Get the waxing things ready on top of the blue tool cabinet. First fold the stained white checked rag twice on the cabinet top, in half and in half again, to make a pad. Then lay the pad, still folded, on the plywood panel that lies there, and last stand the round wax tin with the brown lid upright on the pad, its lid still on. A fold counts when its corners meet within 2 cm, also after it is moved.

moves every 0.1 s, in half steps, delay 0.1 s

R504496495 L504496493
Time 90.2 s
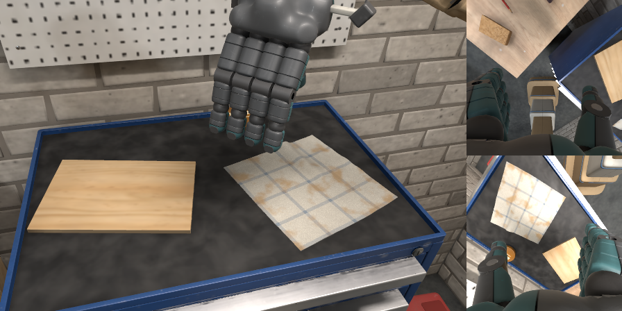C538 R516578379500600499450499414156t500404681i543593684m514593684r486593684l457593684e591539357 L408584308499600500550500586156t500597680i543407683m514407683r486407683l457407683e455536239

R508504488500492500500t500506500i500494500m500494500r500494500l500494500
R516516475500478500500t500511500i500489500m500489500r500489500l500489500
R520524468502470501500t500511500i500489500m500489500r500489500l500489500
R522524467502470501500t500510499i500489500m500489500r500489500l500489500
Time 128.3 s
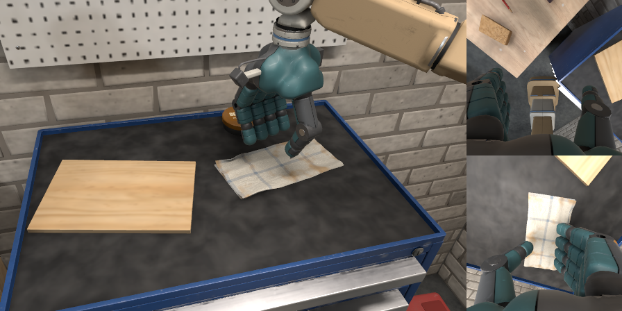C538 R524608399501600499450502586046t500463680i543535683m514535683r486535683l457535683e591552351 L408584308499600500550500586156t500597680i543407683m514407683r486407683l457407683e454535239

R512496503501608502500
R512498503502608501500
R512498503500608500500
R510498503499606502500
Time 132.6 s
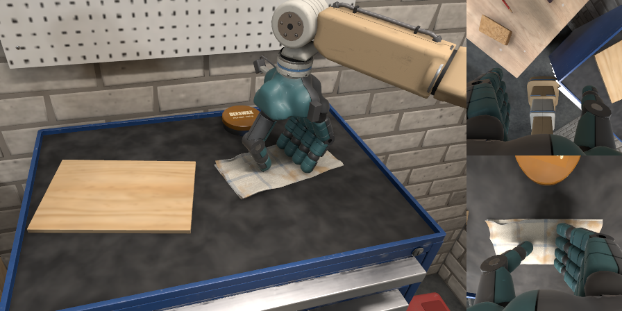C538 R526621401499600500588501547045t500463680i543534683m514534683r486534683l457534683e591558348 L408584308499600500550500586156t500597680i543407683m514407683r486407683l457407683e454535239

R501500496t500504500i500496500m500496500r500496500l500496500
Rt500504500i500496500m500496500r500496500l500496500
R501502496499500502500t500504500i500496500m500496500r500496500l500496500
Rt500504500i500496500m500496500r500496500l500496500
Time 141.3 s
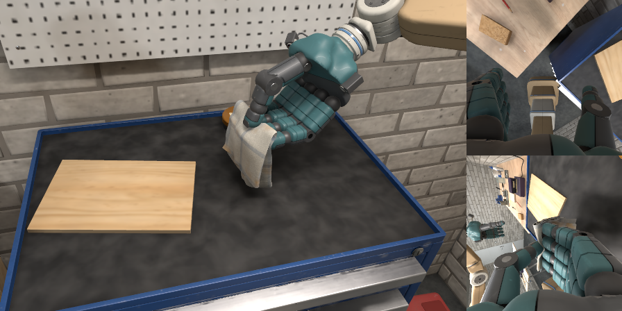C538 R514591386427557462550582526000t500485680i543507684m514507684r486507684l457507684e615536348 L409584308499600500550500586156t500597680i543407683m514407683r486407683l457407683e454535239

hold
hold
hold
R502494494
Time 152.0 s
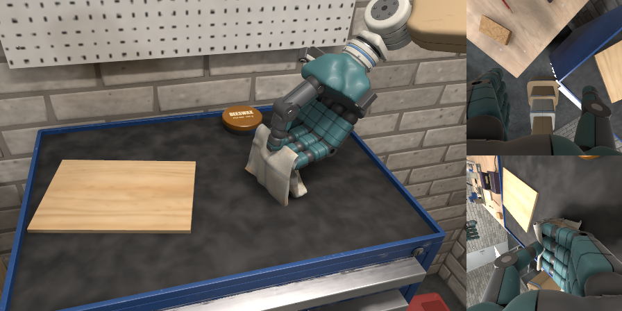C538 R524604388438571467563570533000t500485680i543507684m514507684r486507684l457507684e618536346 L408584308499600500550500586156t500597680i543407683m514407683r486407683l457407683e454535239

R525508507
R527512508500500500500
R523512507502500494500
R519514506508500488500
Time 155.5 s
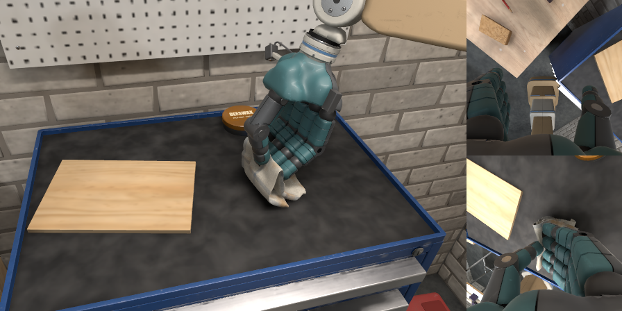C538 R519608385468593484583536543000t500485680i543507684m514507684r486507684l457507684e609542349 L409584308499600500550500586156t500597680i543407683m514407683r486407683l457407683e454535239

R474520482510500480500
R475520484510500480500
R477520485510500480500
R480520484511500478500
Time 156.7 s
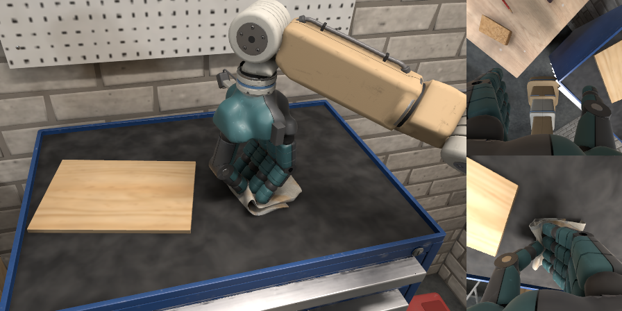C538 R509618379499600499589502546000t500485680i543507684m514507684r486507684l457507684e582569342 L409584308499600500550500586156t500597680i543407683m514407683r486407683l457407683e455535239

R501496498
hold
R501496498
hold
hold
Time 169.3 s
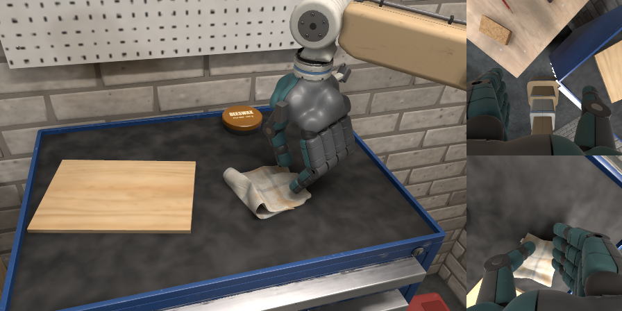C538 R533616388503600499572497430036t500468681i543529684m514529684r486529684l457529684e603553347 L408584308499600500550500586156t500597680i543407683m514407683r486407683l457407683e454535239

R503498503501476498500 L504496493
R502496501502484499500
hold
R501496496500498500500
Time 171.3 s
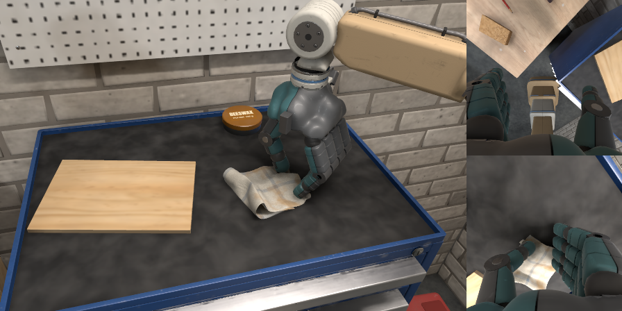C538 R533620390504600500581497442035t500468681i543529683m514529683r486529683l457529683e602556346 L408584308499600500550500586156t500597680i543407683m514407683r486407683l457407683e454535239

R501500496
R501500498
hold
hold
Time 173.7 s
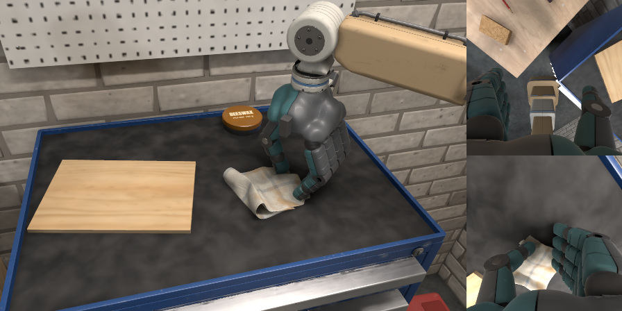C538 R533621389503600502581499442035t500468680i543529683m514529683r486529683l457529683e602557345 L409584308499600500551500586156t500597680i543407683m514407683r486407683l457407683e454535239

hold
R501500496502500501500
R501502496504500501500
hold
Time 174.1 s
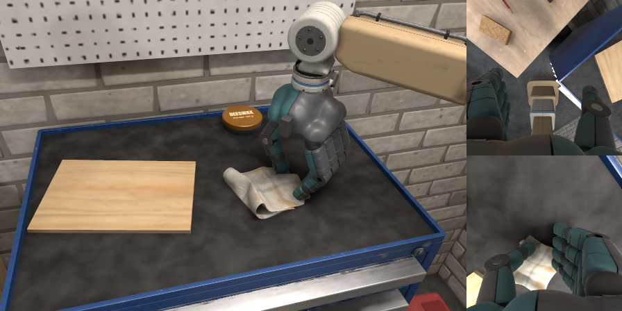C538 R533621389503600503582499442035t500468681i543529683m514529683r486529683l457529683e602556345 L408584308499600500550500586156t500597680i543407683m514407683r486407683l457407683e454535239

R501500498
R501500498l500501501
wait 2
Rt500495500i500504500m500504500r500504500l500506501
R502500499504500499500t500488499i500510500m500510500r500510500l500513500
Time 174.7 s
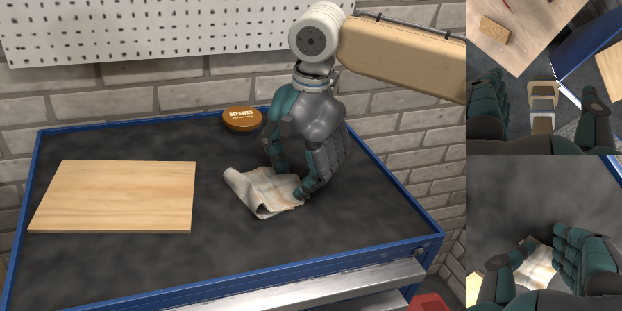C538 R533621389502600503582500442036t500468681i543529683m514529683r486529683l457529683e603556345 L408584308499600500551500586156t500597680i543407683m514407683r486407683l457407683e454535239

R503500497504502499500t500481499i500514500m500514500r500514500l500520500
R504500495502508499500t500481499l500519500
R505500497502512501500t500484499l500516500
R503500497502512501500t500491499l500513500
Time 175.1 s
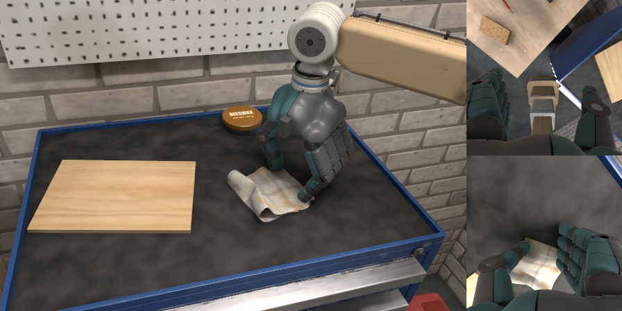C538 R533621390503600504580500440062t500454680i543542683m514542683r486542683l457542683e603556345 L408584308499600500550500586156t500597680i543407683m514407683r486407683l457407683e454535239

R503500497504512501500t500498500l500509500
R503500497504510501500t500508500i500497500m500497500r500497500l500499500
R503500497502510501500t500501500i500499500m500499500r500499500l500499500
R501502498502510501500t500505500
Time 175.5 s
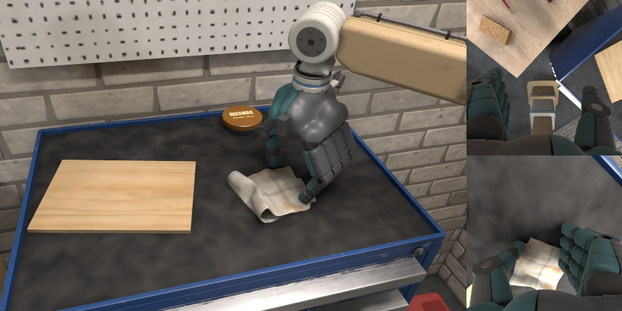C538 R533621390503600504575500434071t500448680i543545683m514545683r486545683l457545683e603556345 L409584308499600500551500586156t500597680i543407683m514407683r486407683l457407683e454535239

R499500498504508501500t500508500i500497500m500497500r500497500l500497500
Rt500516498i500493499m500493499r500493499l500493499
Rt500518497i500491499m500491499r500491499l500491499
Rt500512498
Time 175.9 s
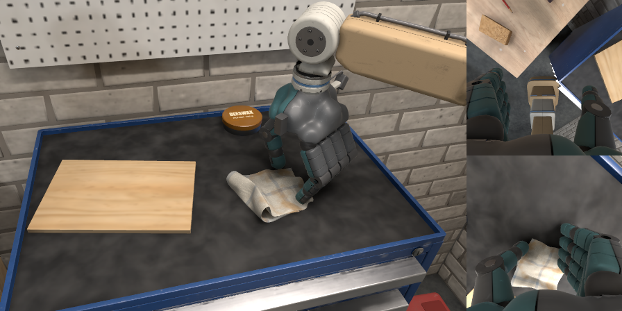C538 R533621389504600503571500430060t500455680i543542683m514542683r486542683l457542683e603556345 L408584308499600500551500586156t500597680i543407683m514407683r486407683l457407683e454535239

Rt500505500i500494500m500494500r500494500l500494500
Rt500500501
Ri500497501m500497501r500497501l500497501
Rt500498501
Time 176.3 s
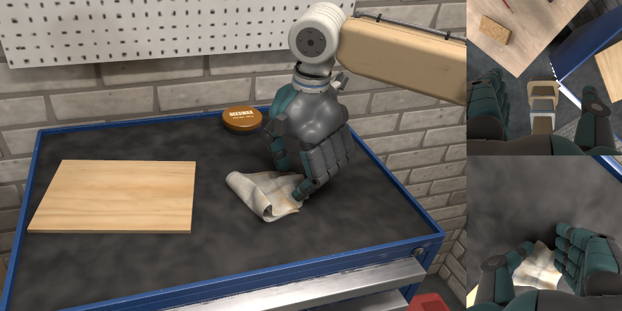C538 R533621389503600504571500430043t500465679i543534682m514534682r486534682l457534682e603556345 L408584308499600500550500586156t500597680i543407683m514407683r486407683l457407683e454535239

hold
Ri500499500m500499500r500499500l500499500
R501496498t500498501
R501472498t500490502i500509501m500509501r500509501l500509501
R501450496501504502500t500476502i500524502m500524502r500524502l500524502
R501452490500522506500t500469501i500530501m500530501r500530501l500530501
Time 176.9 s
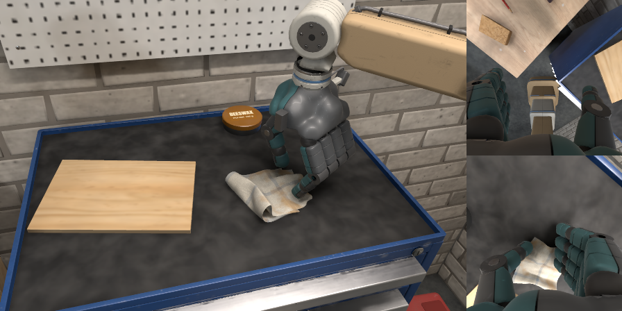C538 R533618390503600504571501430052t500460680i543537684m514537684r486537684l457537684e603555346 L408584308499600500551500586156t500597680i543407683m514407683r486407683l457407683e454535239

R502468486499542512500i500524499m500524499r500524499l500524499
R503478484497554518500
R500484485498558520500t500491499i500506499m500506499r500506499l500506499
R500486485498560520500
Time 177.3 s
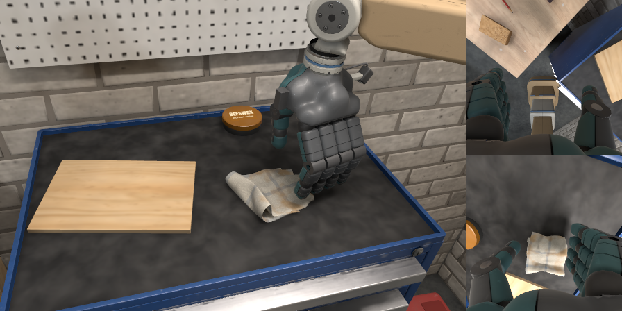C538 R533612387494600503544505410105t500434681i543565684m514565684r486565684l457565684e610544348 L408584308499600500550500586156t500597680i543407683m514407683r486407683l457407683e454535239

R501486484496562520500
R499486483496562520500
R499486481496560522500
R501486482496560522500
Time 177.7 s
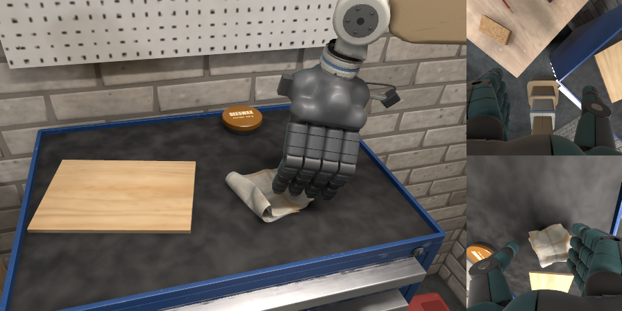C538 R532610384482598507496506400109t500431681i543566684m514566684r486566684l457566684e618531347 L408584308499600500551500586156t500597680i543407683m514407683r486407683l457407683e454535239

R503486484497554518500
R503490488499532510500
hold
R502494499499500502500
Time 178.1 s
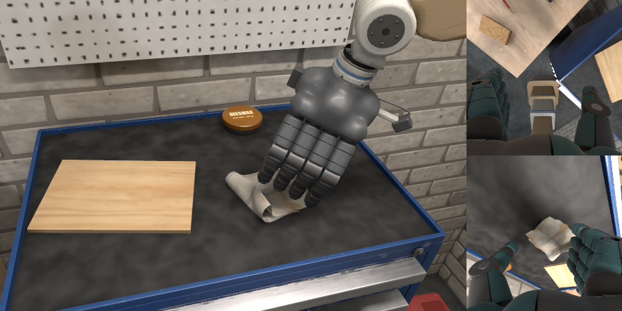C538 R531609381475596512464502407109t500431681i543566684m514566684r486566684l457566684e622517347 L408584307499600500550500586156t500597680i543407683m514407683r486407683l457407683e454535239

hold
hold
hold
hold
hold
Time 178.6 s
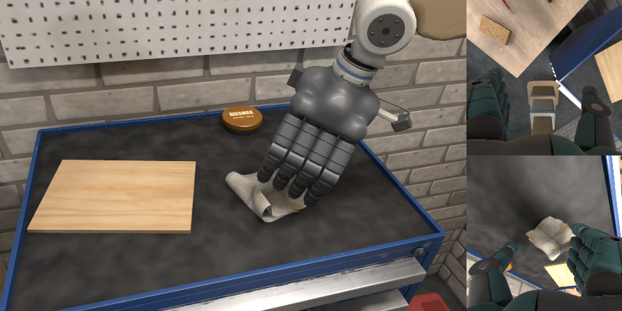C538 R531609382474596511465502406109t500431681i543566684m514566684r486566684l457566684e622516347 L408584308499600500551500586156t500597680i543407683m514407683r486407683l457407683e454535239

R505494497
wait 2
R505494497501504498500i500501500m500501500r500501500l500501500
R510494503496524493500t500493500i500507500m500507500r500507500l500507500
R512492510491542487500t500488500i500512500m500512500r500512500l500512500
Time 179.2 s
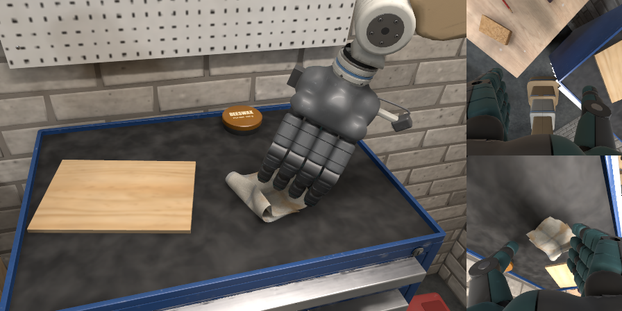C538 R532609382476596512462502408110t500431681i543567684m514567684r486567684l457567684e622517347 L408584308499600500551500586156t500597680i543407683m514407683r486407683l457407683e454535239

R513492514489552482500t500486500i500514500m500514500r500514500l500514500
R513494514489554482500i500509500m500509500r500509500l500509500
R511496512489552482500
R512498510489552482500
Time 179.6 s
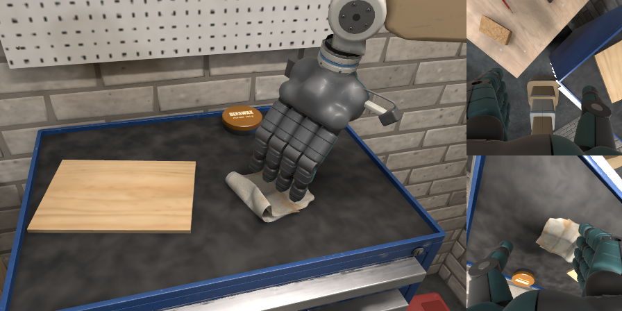C538 R534608386492599509429501429137t500418681i543580684m514580684r486580684l457580684e617532348 L408584308499600500550500586156t500597680i543407683m514407683r486407683l457407683e454535239

R510506509492544485500
R506516508495534488500
R504524501498518493500
R501528496499506498500
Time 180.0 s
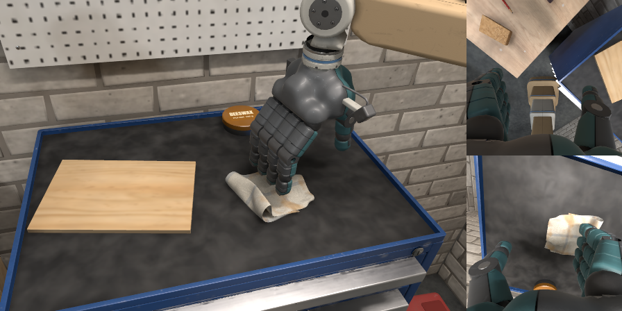C538 R536611388505600503412505453139t500416681i543581684m514581684r486581684l457581684e608546348 L408584308499600500550500586156t500597680i543407683m514407683r486407683l457407683e454536239

R501524496
R501516496
R501506496
hold
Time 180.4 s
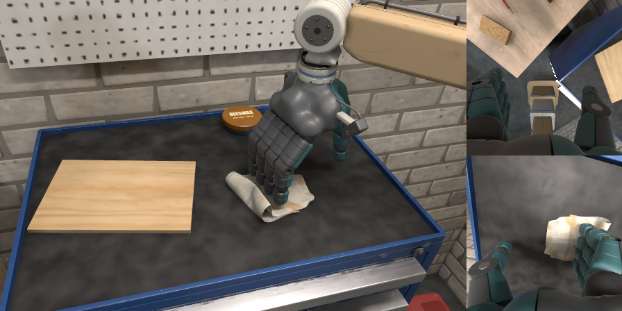C538 R535617388505600502411506454139t500416681i543581684m514581684r486581684l457581684e605552346 L408584308499600500550500586156t500597680i543407683m514407683r486407683l457407683e454536239

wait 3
R501496498
hold
R501496498
hold
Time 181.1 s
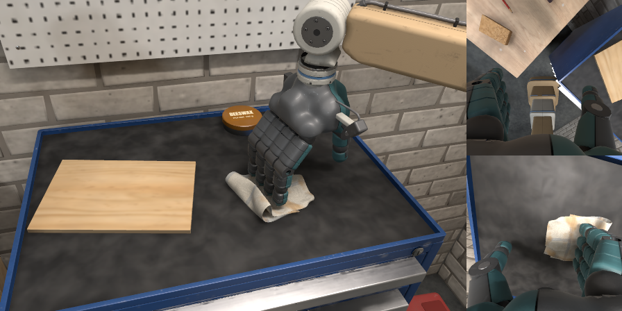C538 R535617388505600503411506454139t500416681i543581684m514581684r486581684l457581684e605552346 L408584308499600500550500586156t500597680i543407683m514407683r486407683l457407683e454535239

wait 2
R501500496
R501502496
R501504496502498501500
R501502496
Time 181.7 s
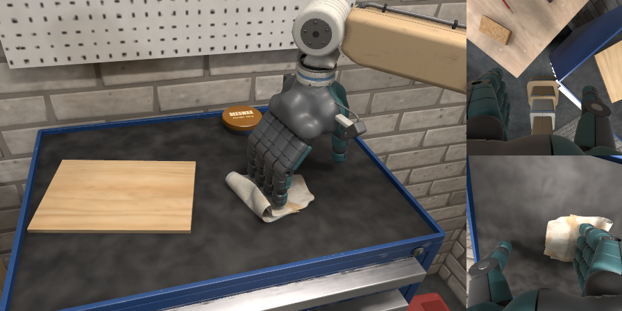C538 R535618388505600502411506454139t500416681i543581684m514581684r486581684l457581684e605553346 L408584308499600500550500586156t500597680i543407683m514407683r486407683l457407683e454535239

R503502497
R502500499
R501500498
R501500496
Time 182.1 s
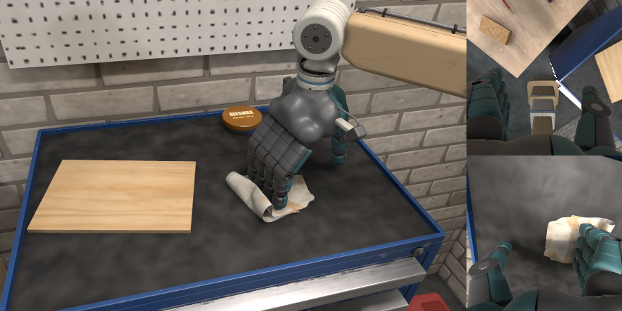C538 R535619388505600503412506453139t500416681i543581684m514581684r486581684l457581684e605554345 L408584308499600500550500586156t500597680i543407683m514407683r486407683l457407683e454535239

R501500496
R501500496
R503494497
R503494497
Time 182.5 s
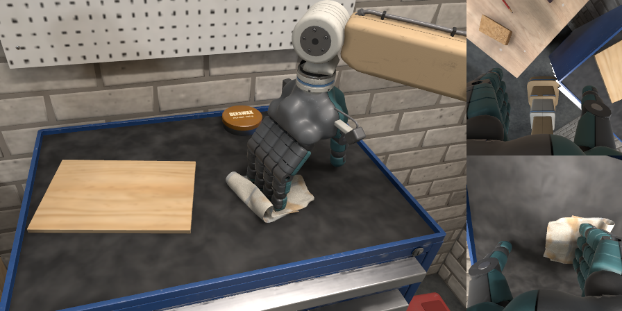C538 R535620388505600503412506453139t500416681i543581684m514581684r486581684l457581684e605555345 L408584308499600500550500586156t500597680i543407683m514407683r486407683l457407683e454535239

hold
hold
hold
hold
R501494498501502498500l500501500
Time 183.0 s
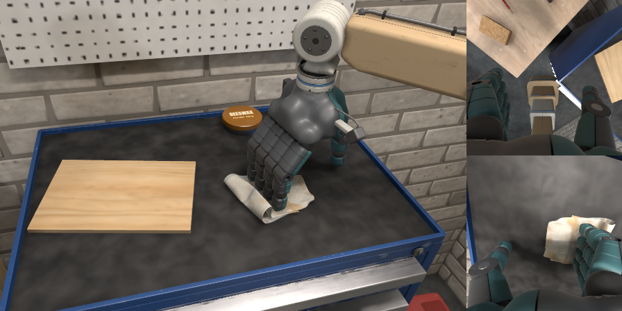C538 R535620388505600503412506453139t500416681i543581684m514581684r486581684l457581684e605555345 L408584308499600500550500586156t500597680i543407683m514407683r486407683l457407683e454535239

R501492498
R493492494
R489494488500500500500
R483496487
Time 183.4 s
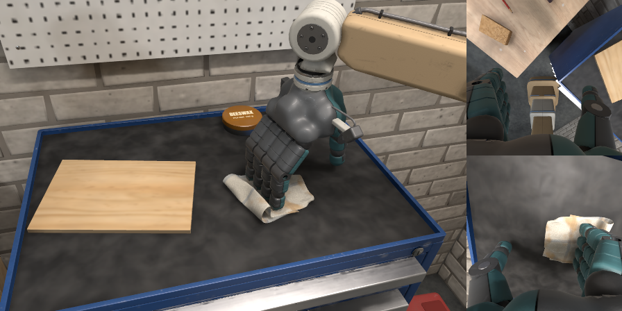C538 R534619388505600503411506454140t500416681i543581684m514581684r486581684l457581684e604555345 L408584308499600500550500586156t500597680i543407683m514407683r486407683l457407683e454535239

R483496487
R483496487
R485496487
R492496491
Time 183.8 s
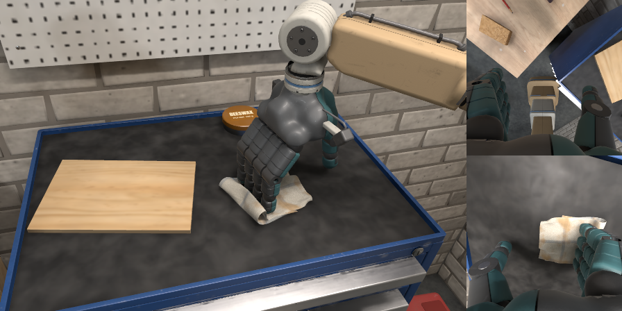C538 R530620386505600503411506454140t500416681i543581684m514581684r486581684l457581684e600559345 L408584308499600500550500586156t500597680i543407683m514407683r486407683l457407683e454535239

hold
hold
R506496500
R510496503498500501500
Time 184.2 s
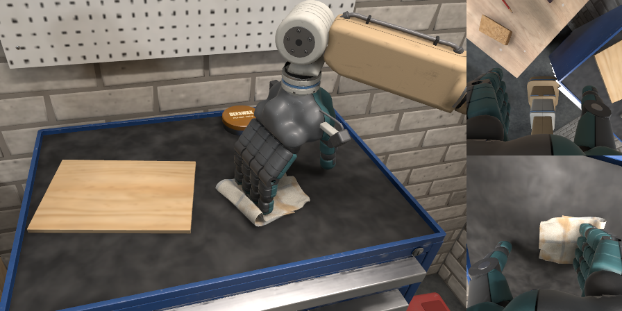C538 R529619385505600503411506454140t500416681i543581684m514581684r486581684l457581684e599560344 L408584308499600500550500586156t500597680i543407683m514407683r486407683l457407683e454535239

R508498500
R506500500
hold
R503498497
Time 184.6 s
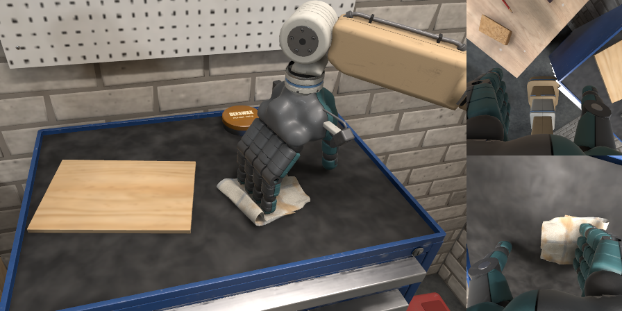C538 R530620386505600502411505454140t500416681i543581684m514581684r486581684l457581684e600558345 L408584308499600500550500586156t500597680i543407683m514407683r486407683l457407683e454535239

R499498496
R493498494 L504496493
R492496491
R490496491
R490498491
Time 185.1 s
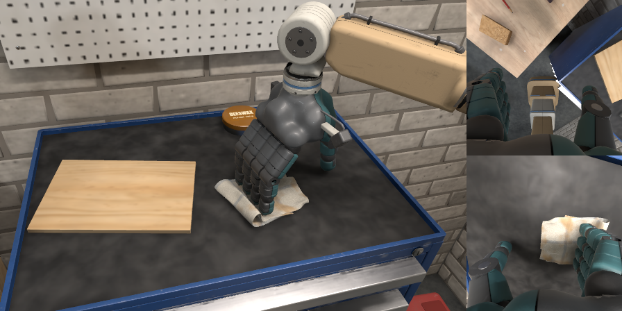C538 R529620385504600502411505454140t500416681i543581684m514581684r486581684l457581684e599559344 L408584308499600500550500586156t500597680i543407683m514407683r486407683l457407683e454536239

R492496491
hold
R501498496
hold
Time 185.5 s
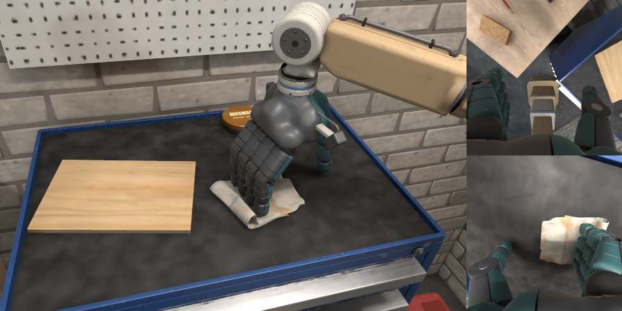C538 R527620384505600502411505454140t500416681i543581684m514581684r486581684l457581684e598561344 L408584307499600500550500586156t500597680i543407683m514407683r486407683l457407683e454536239

hold
R503476497t500502500i500498500m500498500r500498500l500498500
R505454497t500508500i500492500m500492500r500492500l500492500
R499446496t500511500i500489500m500489500r500489500l500489500
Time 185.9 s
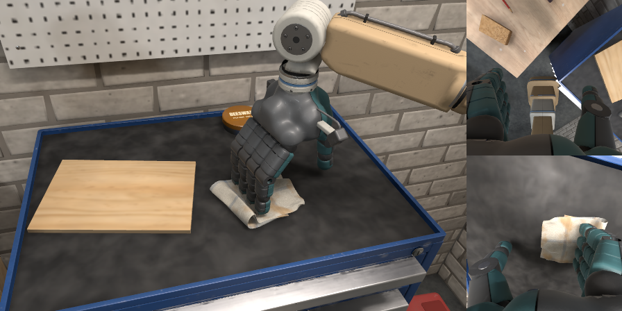C538 R528617384505600502411505454137t500417681i543580684m514580684r486580684l457580684e598560345 L408584308499600500550500586156t500597680i543407683m514407683r486407683l457407683e454536239

R493452494t500511500i500489500m500489500r500489500l500489500
R479468486500498500500t500510500i500489500m500489500r500489500l500489500
R465484477499496502500t500510500i500489500m500489500r500489500l500489500
R458496471499496502500t500510500i500489500m500489500r500489500l500489500
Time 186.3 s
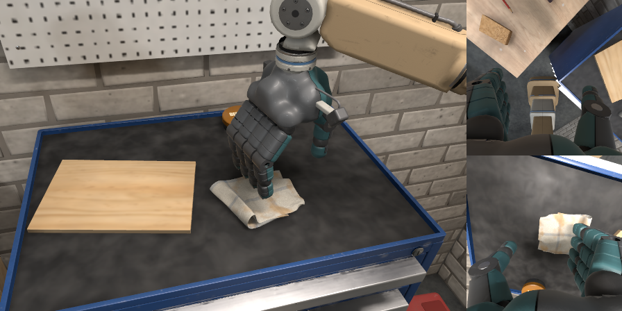C538 R524610382504600502412505453112t500428681i543566684m514566684r486566684l457566684e597556348 L409584307499600500550500586156t500597680i543407683m514407683r486407683l457407683e454536239

R456498471499496502500t500510500i500489500m500489500r500489500l500489500
R458498471499496502500t500510500i500489500m500489500r500489500l500489500
R460498474t500510500i500488500m500488500r500488500l500488500
R460498474499496502500t500511500i500488500m500488500r500488500l500488500
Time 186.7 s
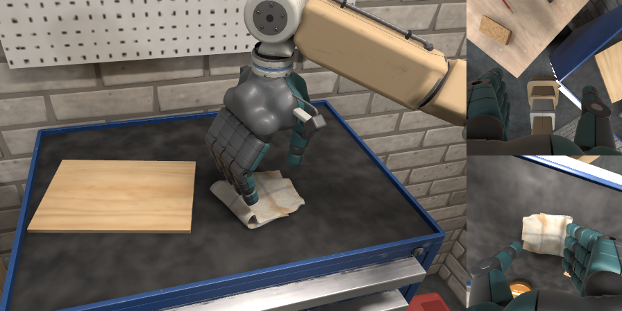C538 R514610377503600501413503450088t500439681i543553684m514553684r486553684l457553684e588563346 L408584308499600500550500586156t500597680i543407683m514407683r486407683l457407683e454536239

R458498471t500511500i500488500m500488500r500488500l500488500
R458496473499496502500t500511500i500488500m500488500r500488500l500488500
R462496474t500511500i500487500m500487500r500487500l500487500
R478498483t500512500i500494500m500494500r500494500l500494500
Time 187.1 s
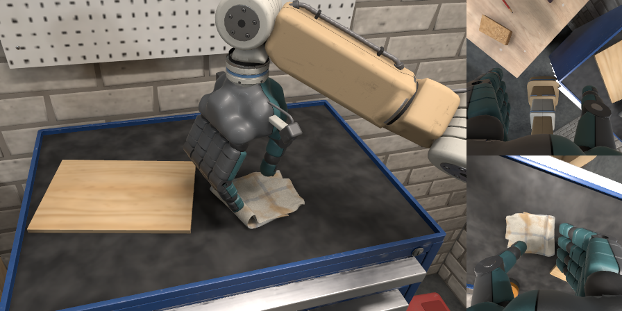C538 R505610372502600501415502448063t500450681i543538684m514538684r486538684l457538684e578570342 L408584307499600500550500586156t500597680i543407683m514407683r486407683l457407683e455536239

Rt500512500i500494500m500494500r500494500l500494500
R503496497t500512500
Rt500507498i500494499m500494499r500494499l500494499
Rt500503500i500499500m500499500r500499500l500499500
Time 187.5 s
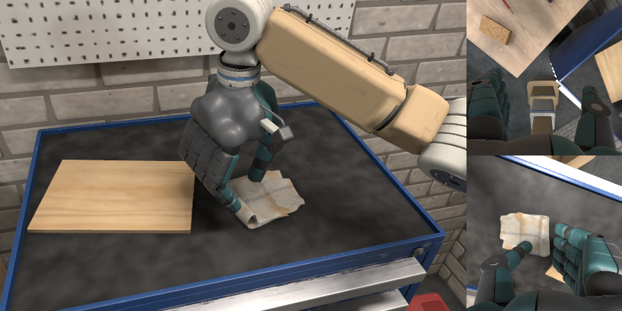C538 R503610370502600501415502448043t500462681i543531684m514531684r486531684l457531684e575571341 L409584308499600500550500586156t500597680i543407683m514407683r486407683l457407683e455536239

R501500498t500504499i500499500m500499500r500499500l500499500
R501514498t500503500i500501500m500501500r500501500l500501500
R502528499
R505532497501500502500
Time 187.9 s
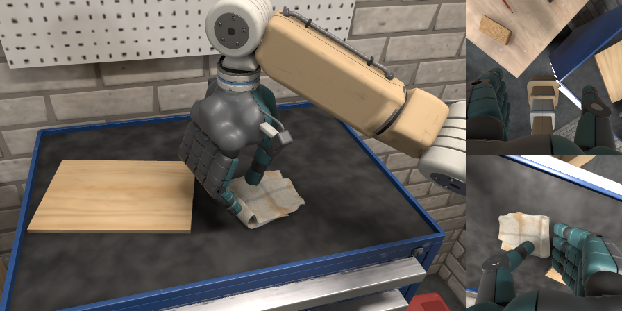C538 R503613371502600501415502448038t500465680i543530684m514530684r486530684l457530684e575572340 L408584307499600500550500586156t500597680i543407683m514407683r486407683l457407683e455536239

R506528500501500502500
R505522497
R501514496
R501506496
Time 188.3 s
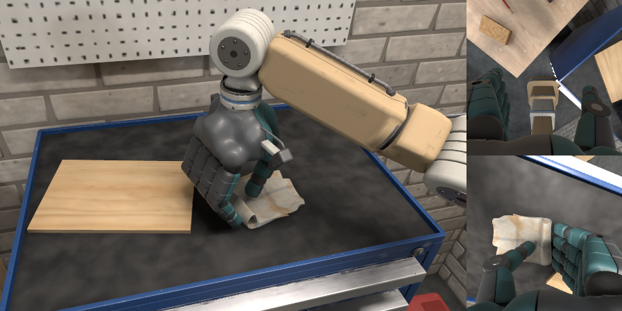C538 R504620371501600501415501448038t500466680i543530684m514530684r486530684l457530684e576575337 L409584308499600500550500586156t500597680i543407683m514407683r486407683l457407683e455536239

hold
hold
Ri500499500m500499500r500499500l500499500
R502496499t500505500i500495500m500495500r500495500l500495500
R502496499500502500500
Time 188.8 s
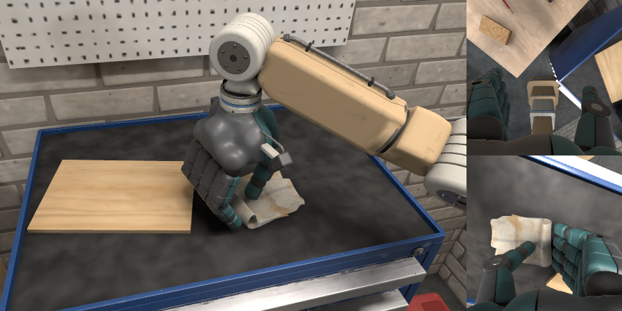C538 R504620371501600501415501448037t500467680i543530684m514530684r486530684l457530684e576576337 L408584308499600500550500586156t500597680i543407683m514407683r486407683l457407683e455536239

Rt500505500i500495500m500495500r500495500l500495500
Rt500505500i500495500m500495500r500495500l500495500
Rt500505500i500495500m500495500r500495500l500495500
Rt500505500i500495500m500495500r500495500l500495500
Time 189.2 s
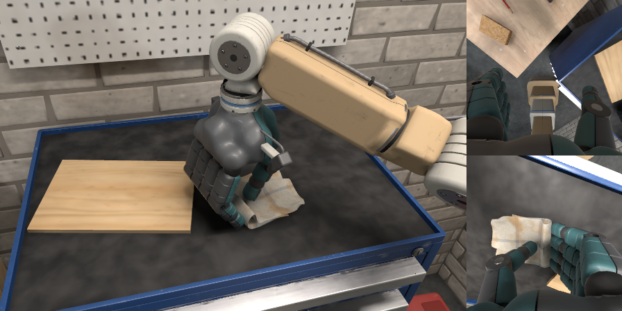C538 R504620371501600501414501449025t500472680i543523684m514523684r486523684l457523684e576576337 L408584308499600500550500586156t500597680i543407683m514407683r486407683l457407683e455536239

Rt500505500i500495500m500495500r500495500l500495500
Rt500505500i500495500m500495500r500495500l500495500
Rt500505500i500495500m500495500r500495500l500495500
Rt500505500i500495500m500495500r500495500l500495500
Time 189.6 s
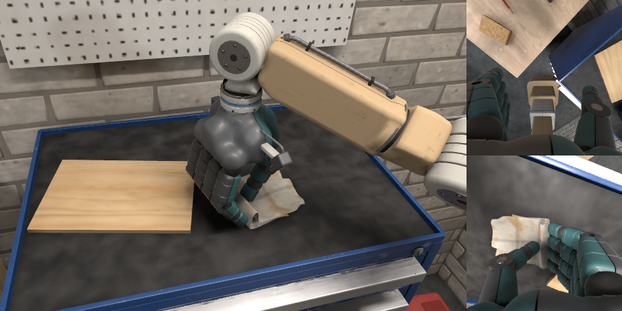C538 R504620371501600501414501449014t500477680i543517684m514517684r486517684l457517684e576576337 L408584308499600500550500586156t500597680i543407683m514407683r486407683l457407683e455536239

Rt500505500i500495500m500495500r500495500l500495500
Rt500505500i500495500m500495500r500495500l500495500
Rt500505500i500495500m500495500r500495500l500495500
Rt500505500i500495500m500495500r500495500l500495500
